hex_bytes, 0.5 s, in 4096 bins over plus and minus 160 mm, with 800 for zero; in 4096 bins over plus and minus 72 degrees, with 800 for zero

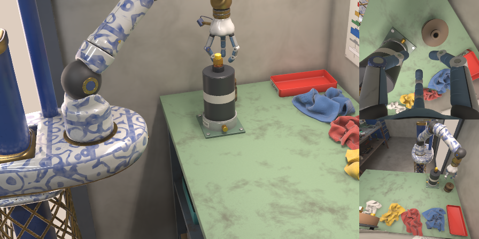R 106 722 1711, 0 100 0, 92 0 39, 47, tips 0 -32 146, 27 16 146, -27 16 147. Base. Camera 926, -3 49 87, 100 7 0

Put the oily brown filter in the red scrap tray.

A63965B07801804600A9E800800800800800800800800800800800800
